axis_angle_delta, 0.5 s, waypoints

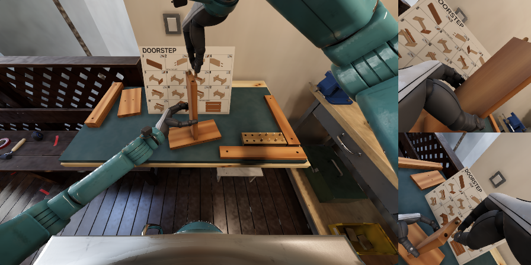R 487 8 347, 0 1 -100, 90 43 0, 0, tips 15 38 124, 16 56 126, 7 44 64. L 498 28 164, 26 -97 0, -97 -26 0, 68, tips 16 -5 125, 21 -88 125, 4 -89 125. Base. Head 0 52. Camera 135 0 509, 62 0 -78, 0 -100 0

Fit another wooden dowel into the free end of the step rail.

right position: -0.7 1.0 -0.8; gripper: 0.0; thumb: 0.1 0.7 -0.2; index: 0.1 -0.6 -0.2; middle: 0.0 0.0 0.0
left position: 0.0 0.0 0.1; rotation: -0.04 -0.53 -0.85 0.1; gripper: 5.4; thumb: 0.4 -4.6 -1.0; index: -0.1 3.0 -0.4; middle: 0.0 1.6 -0.2
base: 0.0 0.0 0.0
head: 0.1 -0.1
